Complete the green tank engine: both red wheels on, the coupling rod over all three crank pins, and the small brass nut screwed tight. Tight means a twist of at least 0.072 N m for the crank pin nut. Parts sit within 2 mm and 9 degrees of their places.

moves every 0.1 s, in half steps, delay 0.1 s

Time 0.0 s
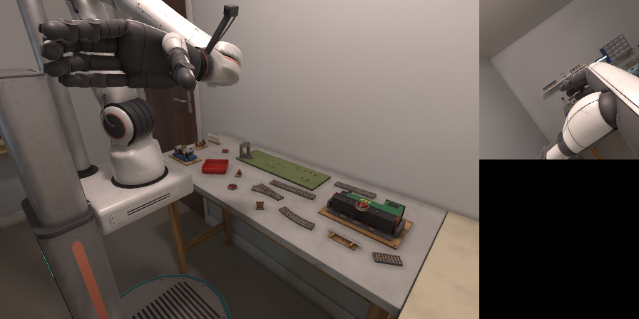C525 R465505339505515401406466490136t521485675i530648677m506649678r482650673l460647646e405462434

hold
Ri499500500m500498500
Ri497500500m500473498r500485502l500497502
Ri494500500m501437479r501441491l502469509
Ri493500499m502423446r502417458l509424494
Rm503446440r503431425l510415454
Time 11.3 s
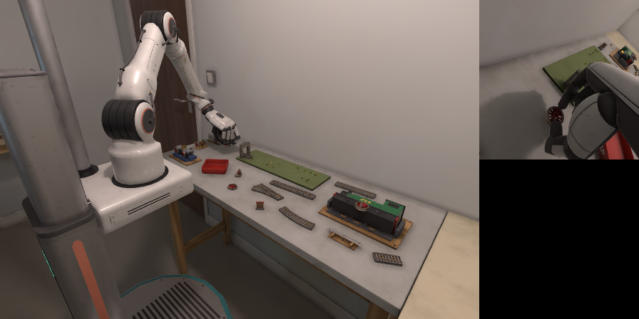C525 R484615556500600504592501460016t524540655i525590657m509564589r486561580l469559573e434484487

R550430434496502512500
R560440430493500517500
R560448428491496522500
R563456423490494524500
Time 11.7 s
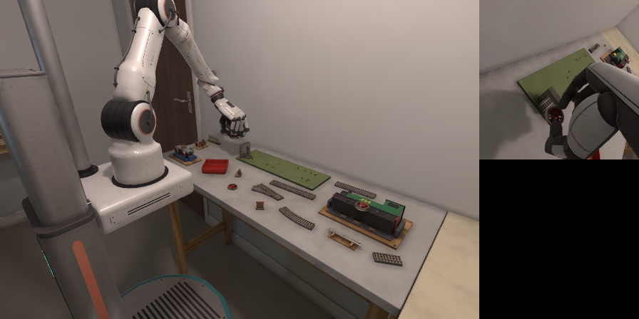C525 R496602540486599499592513462016t524540655i525590657m509564589r486561580l469559573e439474473

R567460420491492525500
R568464418494490529500
R569468416497488528500
R570474415501486528500
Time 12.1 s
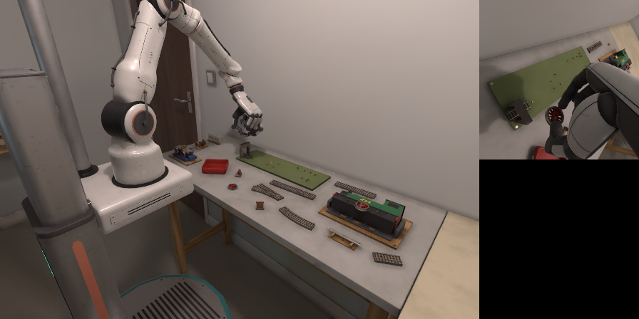C525 R508596525468594494590529467016t524540655i525590657m509564589r486561580l469559573e446471462

R567476415504484527500
R568478414505482525500
R568482414509480523500
R566484413512478520500
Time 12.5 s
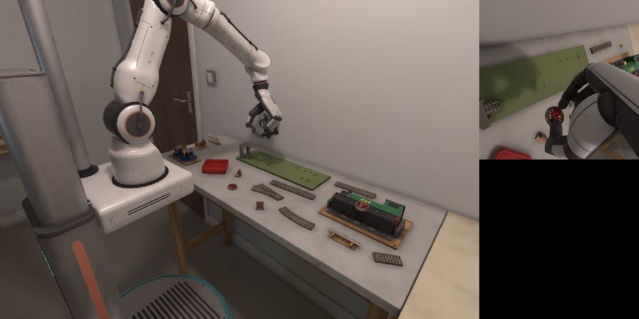C525 R523591504448585494585550483016t524540655i525590657m509564589r486561580l469559573e453470454

R563486414517476516500
R563486414519474512500
R564488412520472508500
R561490414522472505500
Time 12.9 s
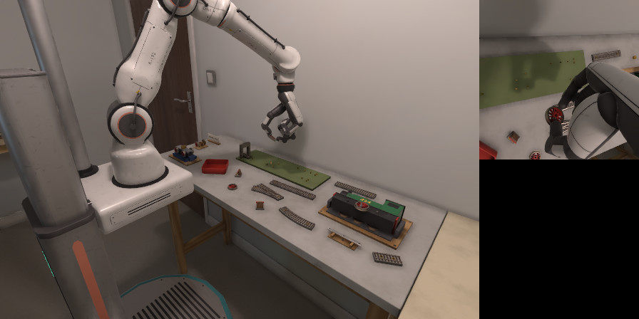C525 R538588486441581495580559509016t524540655i525590657m509564589r486561580l469559573e461472446

R557492417522472500500
R556492419521472495500
R556492419521472491500
R553494421520474488500
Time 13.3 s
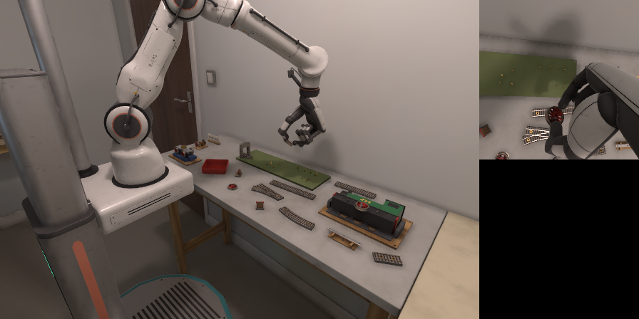C525 R549587471444583497578554532016t524540655i525590657m509564589r486561580l469559573e468474438

R550496422519474485500
R549496424517474484500
R548496426516474482500
R547500428516474479500
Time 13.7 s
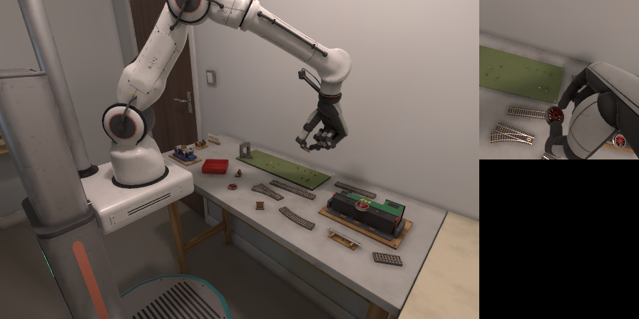C525 R563587452456590499574537557016t524540655i525590657m509564589r486561580l469559573e473477430

R548502426513476475500
R546502425511478474500
R547504423509478473500
R548508421508478472500
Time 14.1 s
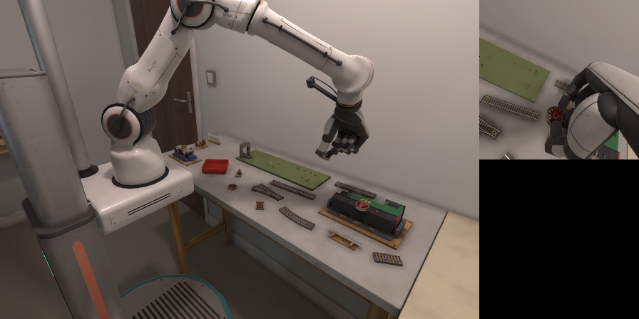C525 R575588436474597501567517572016t524540655i525590657m509564589r486561580l469559573e477481422

R551510420504480471500
R552514419502482470500
R552518419501486471500
R554524418501490476500
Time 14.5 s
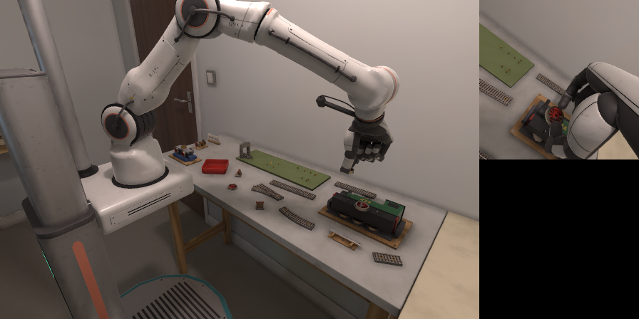C525 R588592418495600501560502580016t524540655i525590657m509564589r486561580l469559573e482487413

R553530421499496481500
R546538434498502487500
R537540447498504495500
R524538467498504499500
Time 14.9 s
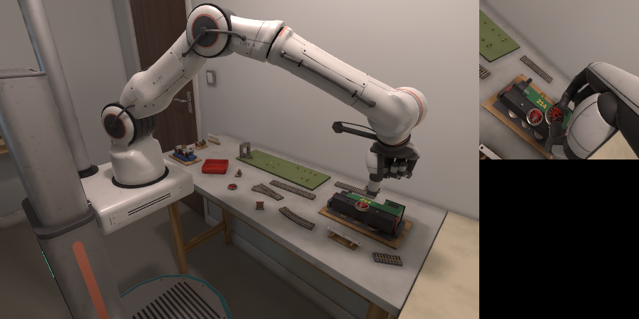C525 R598600405502600501560498580016t524540655i525590657m509564589r486561580l469559573e490498405

R512532486
R502518496
hold
R497498501
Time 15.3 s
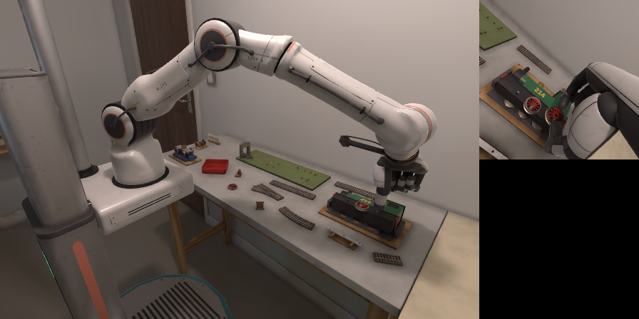C525 R599604403502600500561499580016t524540655i525590657m509564589r486561580l469559573e492501404

hold
hold
R497496501502500501500
R499498502
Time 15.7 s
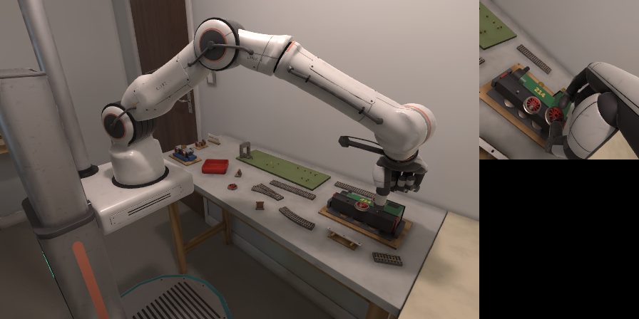C525 R600604403501600501561498580016t524540655i525590657m509564589r486561580l469559573e492501404

R501504503
R500508504
R501508503
R501508503500498500500
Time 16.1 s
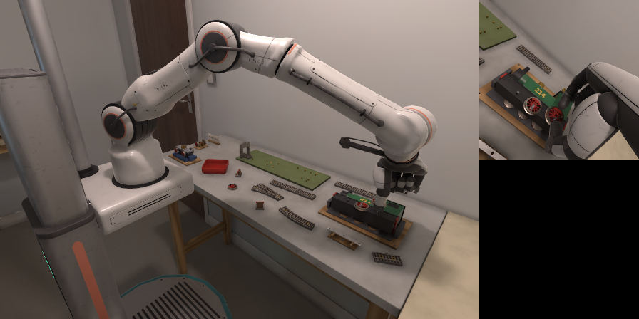C525 R600606403501600501561498580016t524540655i525590657m509564589r486561580l469559573e493502404

R503508504
R503506504
R502506505
R500508504
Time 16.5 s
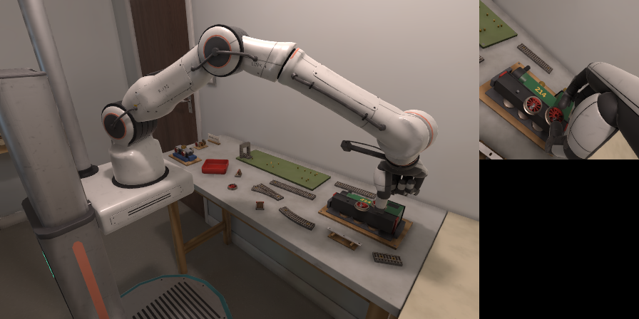C525 R601608404501600501560499580016t524540655i525590657m509564589r486561580l469559573e494504404

R501508503498498499500
R501508503
R502506505
R503506504500500500500
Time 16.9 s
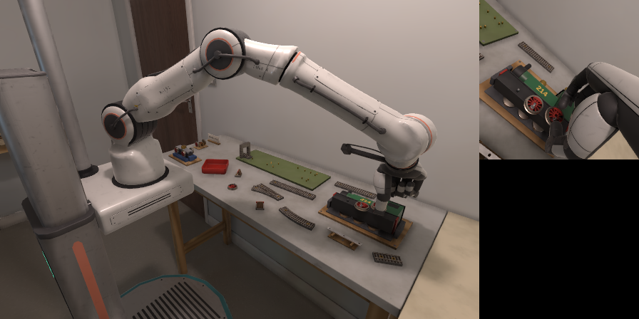C525 R602611405501600500559499581016t524540655i525590657m509564589r486561580l469559573e495506404

R499506502
R497508501
R497508501
R497506501
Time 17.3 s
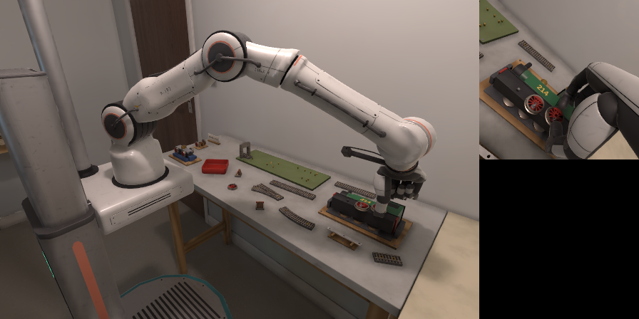C525 R602613405501600500559499581016t524540655i525590657m509564589r486561580l469559573e496507404

R497504501
hold
R498500499
R498500499
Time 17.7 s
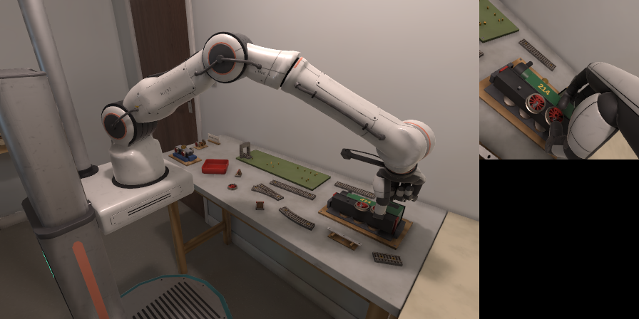C525 R602614405501600500559499581016t524540655i525590657m509564589r486561580l469559573e496507404

hold
R497500501
hold
R497500501
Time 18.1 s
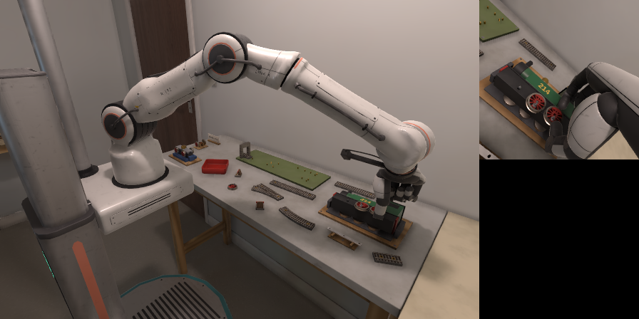C525 R602614405501600500559499581015t524540655i525589657m509564589r486561580l469559573e496508404

hold
R497500501
hold
R497502501
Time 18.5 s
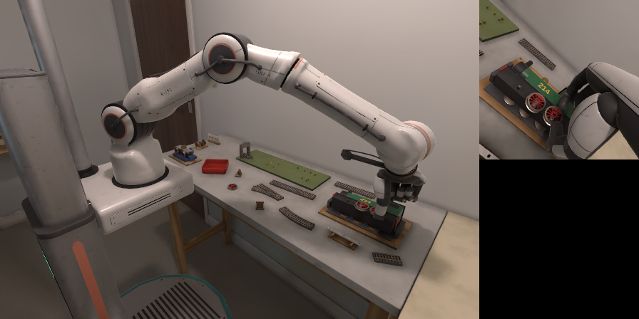C525 R602614405501600500559499581015t524540655i525589657m509564589r486561580l469559573e496508404

R497504501
R497496501
hold
R496496503
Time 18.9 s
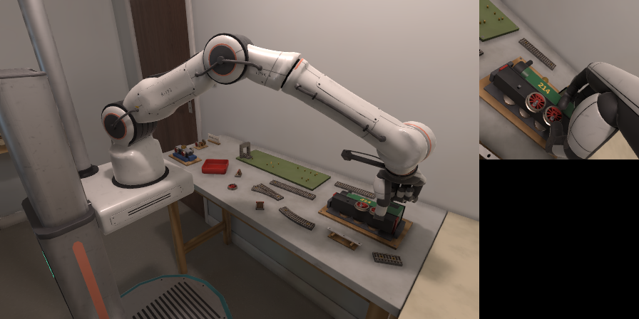C525 R602614405501600500559499581015t523540655i525589657m509564589r486561580l469559573e496508404

Rt502513495r499501499l501500499
hold
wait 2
R496502503
R496506503
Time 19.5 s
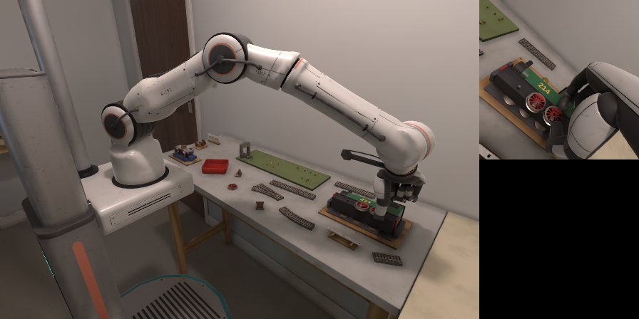C525 R602614405501600500559499581015t523540655i525589657m509564589r485561579l469559572e496508404

R495508504501498503500
R495508504
R495506504500500500500
hold
